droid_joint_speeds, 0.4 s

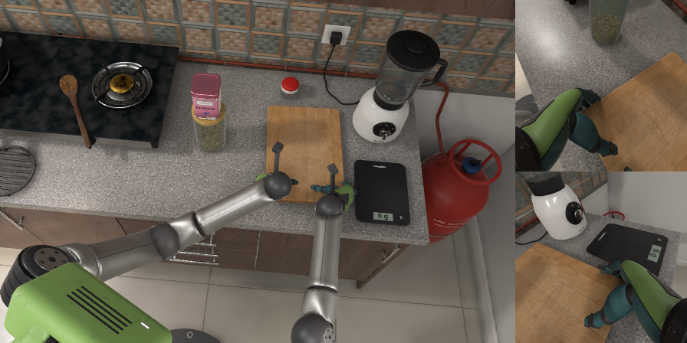R joints 58 1 -56 42 26 -47 95, 770 18 41, 23 62 -75, 78 -58 -23, 95, tips 15 -4 124, 22 102 124, 4 111 124, -14 109 119, -28 103 103. L joints 39 -1 -25 73 -9 -99 151, 671 136 52, 63 -19 -75, 36 -78 51, 94, tips 15 4 125, 21 -105 123, 4 -107 124, -14 -107 121, -27 -98 105. Camera 155 -176 1232, 37 29 -88, 68 -74 4

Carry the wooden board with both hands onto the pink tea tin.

[-0.25, 0.43, -0.07, 0.85, -0.14, -0.32, 0.33, 0.19, 0.000, 0.000, 0.000, 0.000, -0.009, -0.001, 0.002, -0.024, -0.002, 0.005, -0.020, 0.004, -0.002, -0.002, 0.000, -0.19, -0.01, -0.18, 0.36, -0.01, -0.20, 0.14, 0.16, 0.000, 0.000, 0.000, -0.002, 0.011, 0.004, -0.001, 0.016, 0.000, 0.001, 0.013, 0.003, 0.000, 0.000, 0.000]
